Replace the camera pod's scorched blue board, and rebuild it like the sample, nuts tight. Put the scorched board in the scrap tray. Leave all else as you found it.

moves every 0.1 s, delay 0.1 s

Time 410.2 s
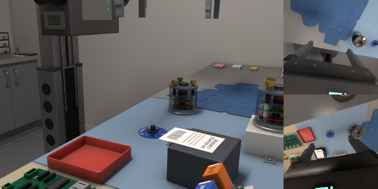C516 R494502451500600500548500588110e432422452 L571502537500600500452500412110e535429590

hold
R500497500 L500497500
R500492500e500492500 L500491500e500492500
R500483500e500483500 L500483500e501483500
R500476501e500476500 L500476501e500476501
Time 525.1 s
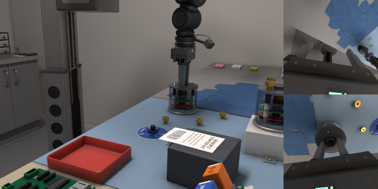C516 R537557484500600500459500409038e496460449 L590477583500600500482500402110e540404622

hold
hold
R500499500
R500494500500500500494
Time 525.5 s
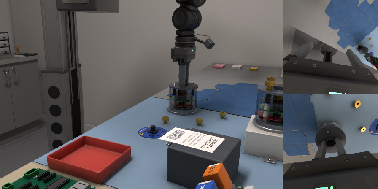C516 R537557484499600500459500409031e496460449 L590477583500600500482500402110e540404622

R499488500
R498485500
R493486498500499500500
R481489493500497500500
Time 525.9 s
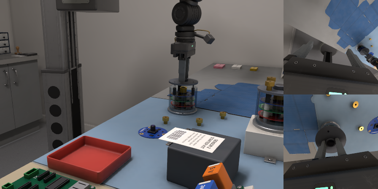C516 R536553484500600500459500409031e496458448 L590477583500600500482500402110e540404622

R467494488500495500500
R456498484500494500500
R451501482500494500500e461497476
R451508482500493500500e460499478
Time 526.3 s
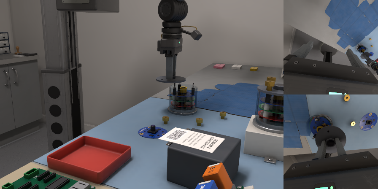C516 R523550479500600500466500406031e486456441 L590477583500600500482500402110e540404622

R455516484500492500500
R464530488500491501500
R474541492500492501500
R485546495500493500500
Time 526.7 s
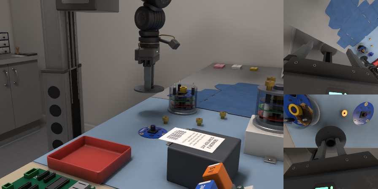C516 R506559474500600500477500403031e472459434 L589476583500600500482500402110e540404622

R492545497500494500500
R497534499500495499500
R499522500
R500513500
